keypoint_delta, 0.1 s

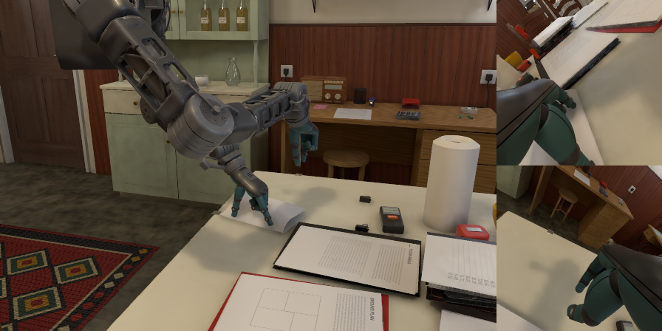R 148 381 1196, 0 100 -1, 54 1 84, 11, tips 15 28 124, 15 65 125, 6 44 74, -10 40 66. L 7 522 1106, 3 100 -2, -84 3 54, 72, tips 15 13 123, 15 -106 124, 6 -44 74, -10 -40 66. Base. Camera 539, 0 32 95, 100 1 0

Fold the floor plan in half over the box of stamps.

R500500500497500496502500504t500501500i500500500m500500500r500500500 L500503500504500497496500502t500499500i500501500m500500501r500501500 B500500500
